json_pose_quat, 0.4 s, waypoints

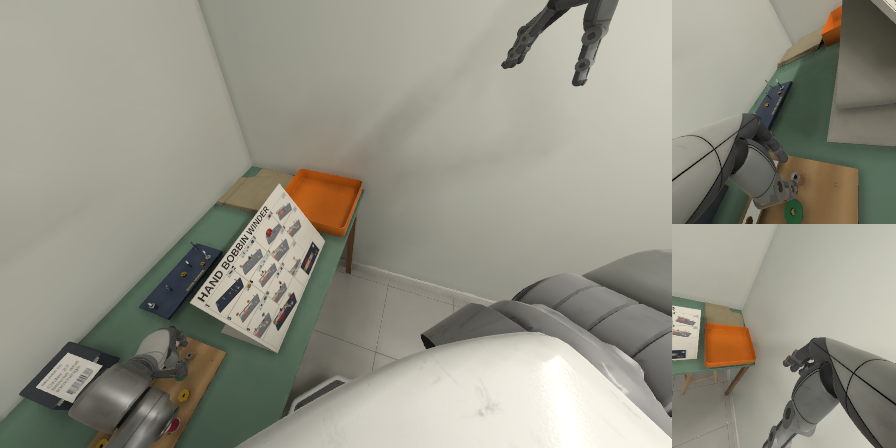R 383 -584 615, 0 0 -100, 100 0 0, 104, tips 9 -10 133, 25 112 135, 7 113 135, -11 113 131. L 422 267 63, 0 0 -100, -100 1 0, 16, tips 15 -28 134, 17 -74 136, 7 -47 80, -11 -43 72. Base. Camera 121 -37 737, 59 -29 -76, -45 -90 0
{"right": {"position": [0.383, -0.584, 0.615], "rotation": [0.001, -0.707, -0.707, 0.000], "gripper": 0.104, "thumb": [0.009, -0.010, 0.133], "index": [0.025, 0.112, 0.135], "middle": [0.007, 0.113, 0.135], "ring": [-0.011, 0.113, 0.131]}, "left": {"position": [0.422, 0.267, 0.063], "rotation": [0.002, -0.703, 0.711, 0.000], "gripper": 0.016, "thumb": [0.015, -0.028, 0.134], "index": [0.017, -0.074, 0.136], "middle": [0.007, -0.047, 0.080], "ring": [-0.011, -0.043, 0.072]}, "base": [0.000, 0.000, 0.000]}

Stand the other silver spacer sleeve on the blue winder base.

{"right": {"position": [0.384, -0.584, 0.615]}, "left": {"position": [0.420, 0.267, 0.030], "rotation": [0.000, -0.702, 0.712, 0.002], "index": [0.017, -0.073, 0.135], "ring": [-0.011, -0.043, 0.071]}}
